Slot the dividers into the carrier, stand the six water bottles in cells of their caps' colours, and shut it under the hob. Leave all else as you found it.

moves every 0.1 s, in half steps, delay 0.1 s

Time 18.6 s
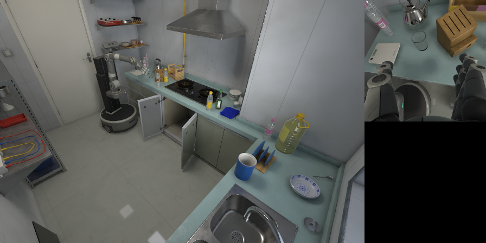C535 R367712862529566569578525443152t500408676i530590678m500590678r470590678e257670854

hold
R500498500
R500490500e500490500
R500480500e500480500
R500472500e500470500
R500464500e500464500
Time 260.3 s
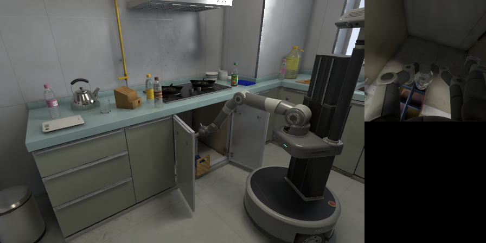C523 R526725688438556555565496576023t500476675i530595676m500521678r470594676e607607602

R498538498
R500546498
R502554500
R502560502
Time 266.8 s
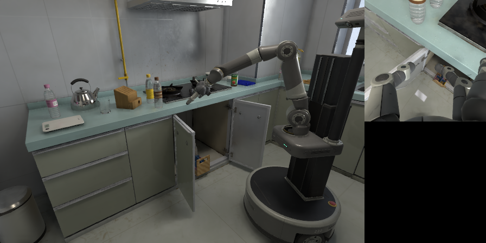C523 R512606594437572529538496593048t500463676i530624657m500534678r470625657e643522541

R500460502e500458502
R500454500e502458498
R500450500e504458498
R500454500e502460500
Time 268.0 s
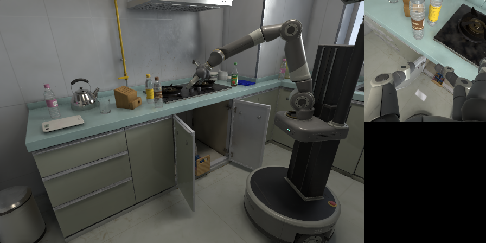C523 R512577594437572529538496593048t500463676i530624657m500534678r470625657e643494542

R500460500e500460500
R500462500e500460500
R500468500e498460500
R500480500e496468500
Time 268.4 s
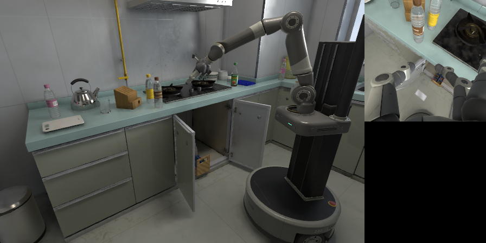C523 R512569594437572529538496593048t500463676i530624657m500534678r470625657e643487542

R500492500
hold
hold
hold
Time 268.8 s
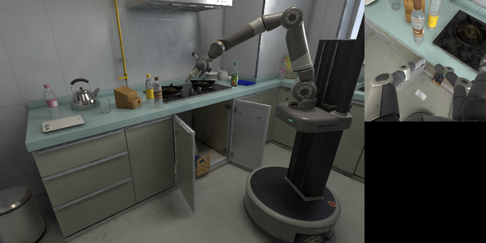C523 R512567594437572529537496593048t500463676i530624657m500534678r470625657e643483542

hold
R482490503502500502500
R462482508502498504500
R439474511502498504500
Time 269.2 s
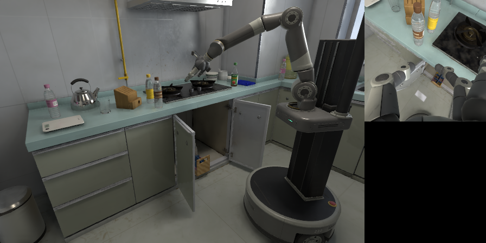C523 R508565595436571529537496593048t500463676i530624657m500534678r470625657e640484543

R423464516502500506500
R411458515502500506500
R405458515502500506500
R401458515504500508500
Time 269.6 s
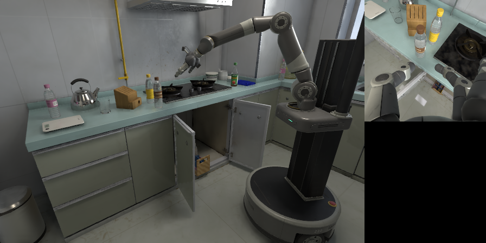C523 R491557598433569529537496593048t500463676i530624657m500534678r470625657e631488545

R403458513504500508500
R411466513502500506500
R421476514502500506500
R441498513
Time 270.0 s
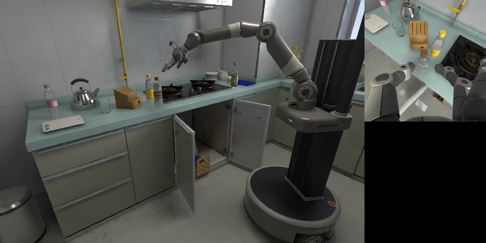C523 R469549601431565530537496593048t500463676i530624657m500534678r470625657e611502550

R466514508e473528517
R486512505
hold
hold
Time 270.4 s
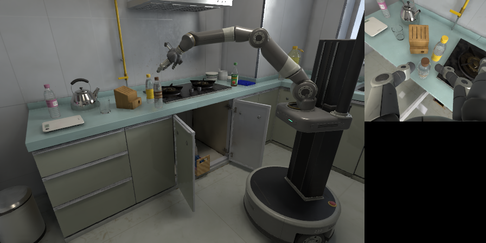C523 R464551603430564531537496593048t500463676i530624657m500534678r470625657e607506552

R500500500
hold
hold
R490516505
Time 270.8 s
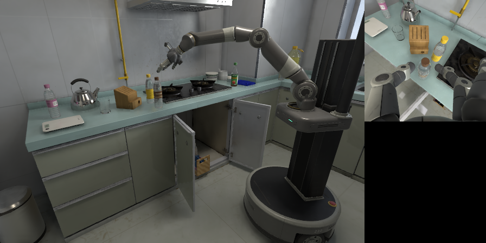C523 R464551603430564531537496593048t500463676i530624657m500534678r470625657e607506552

R477532511
R471544514
R471542514
R475534513500500502500
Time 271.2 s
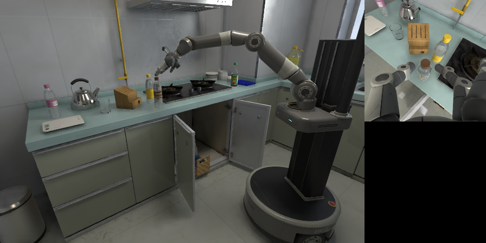C523 R458559605430564531537496593048t500463676i530624657m500534678r470625657e601513554

R479530511
R486526507
R488524505t500505500m500495500
R492514504m500494500
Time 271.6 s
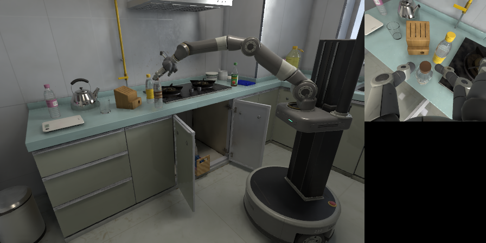C523 R455565607430564531537497593048t500463676i530624657m500534678r470625657e598517556

Rt500505500
Rt500505500m500494500
Rt500505500m500494500
Rt500505500m500494500
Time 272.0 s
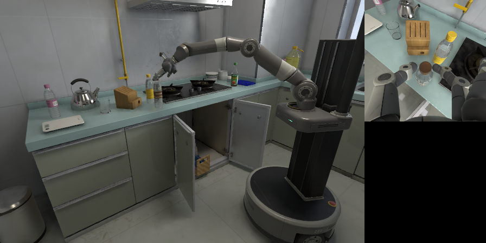C523 R454566607429564531537497593035t500469676i530624657m500527678r470625657e597518556

R500500500t500505500m500494500
Rt500505500m500499500
Rt500501500m500498499
Rt500509497i500497503m500484494r500497502
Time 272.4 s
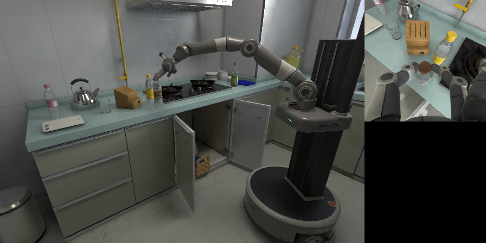C523 R454566607430564531537497593027t500474676i530624657m500524679r470625657e597518556

Rt500518493i500493506m500469487r500494505
Rt500525489i500493506m500461480r500493506
Ri500492506m500462481r500492506
R500496500i500492506r500492506
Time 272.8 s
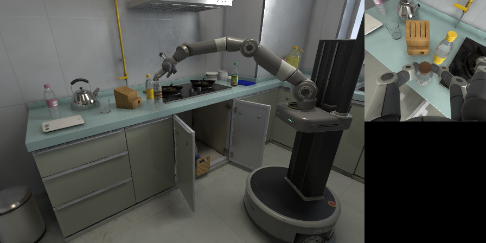C523 R454566607430564531537497593023t500475675i530618662m500521678r470619662e597518556

R500490500t500524490i500492506m500462481r500492506
R502484498i500492505r500492505
R506476498i500492505r500492505
R514468497i500492505r500492505
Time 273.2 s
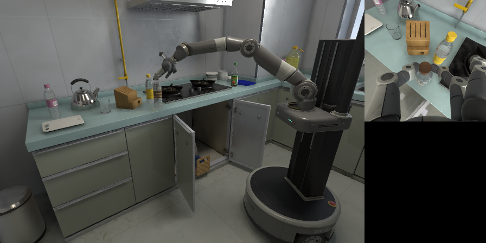C523 R454564607430564531537497593023t500475675i530607670m500521678r470607670e597518556

R524464495i500492504r500492505
R534466494500502498500
R546468492
R563476489498502498500i500495502
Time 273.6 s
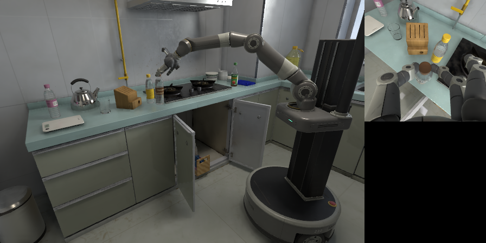C523 R461558606430565531538496592023t500475675i530599674m500521678r470600675e604509554

R579482488498502498500
R591492485498502496500
R597502485498502494500
R603510486498504494500
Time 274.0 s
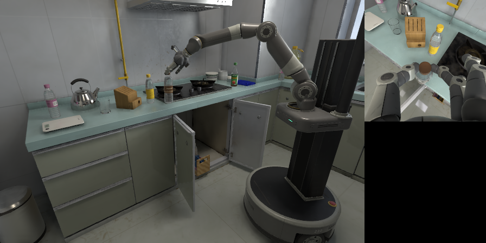C523 R478556604432566531539497592023t500475675i530595676m500521678r470599675e615498550

R607518486496504494500
R601522485496502492500
R591524489498502492500
R577522490498502494500
